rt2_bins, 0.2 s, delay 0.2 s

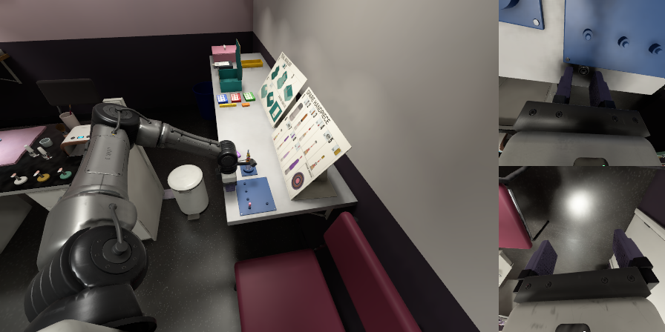R 443 -438 21, 0 0 -100, 0 -100 0, 94. L 340 571 19, 0 0 -100, -27 -96 0, 30. Base. Head 65 46. Camera 194 73 662, 30 63 -72, 91 -43 0

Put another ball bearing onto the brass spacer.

0 128 128 128 128 128 128 0 128 128 127 128 128 128 255 128 128 128 128 128
